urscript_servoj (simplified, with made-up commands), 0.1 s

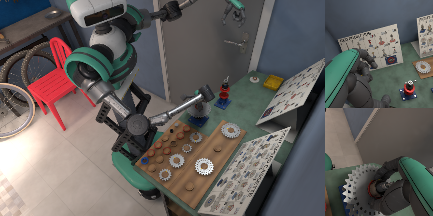R joints 50 22 -54 80 84 -82 -67, 445 -5 118, 0 1 -100, -33 94 1, 37, tips 15 21 124, 24 72 125, 6 73 125, -10 43 56, -22 42 51. L joints 73 52 -35 79 89 -86 12, 553 281 431, -11 -41 -91, -96 28 -1, 40, tips 16 -9 117, 15 -85 118, 6 -43 75, -9 -40 66, -21 -39 60. Torso joints 382. Base. Camera 567 -792 995, -26 62 -74, 95 28 -10
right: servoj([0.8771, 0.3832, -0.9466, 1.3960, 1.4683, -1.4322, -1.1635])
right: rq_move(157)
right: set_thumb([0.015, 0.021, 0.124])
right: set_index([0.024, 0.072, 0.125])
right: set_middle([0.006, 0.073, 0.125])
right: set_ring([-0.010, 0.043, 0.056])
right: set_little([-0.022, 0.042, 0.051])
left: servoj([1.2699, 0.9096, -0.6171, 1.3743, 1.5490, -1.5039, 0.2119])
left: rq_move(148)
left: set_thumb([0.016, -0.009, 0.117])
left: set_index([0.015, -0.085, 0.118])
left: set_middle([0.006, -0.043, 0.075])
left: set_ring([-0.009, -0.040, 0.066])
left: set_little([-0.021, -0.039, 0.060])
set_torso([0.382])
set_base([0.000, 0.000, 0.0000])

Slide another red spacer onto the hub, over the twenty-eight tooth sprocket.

right: rq_move(152)
right: set_thumb([0.015, 0.020, 0.124])
right: set_index([0.024, 0.073, 0.125])
right: set_middle([0.006, 0.075, 0.125])
right: set_little([-0.021, 0.042, 0.051])
left: set_index([0.015, -0.085, 0.117])
left: set_middle([0.006, -0.044, 0.075])
left: set_ring([-0.009, -0.040, 0.065])
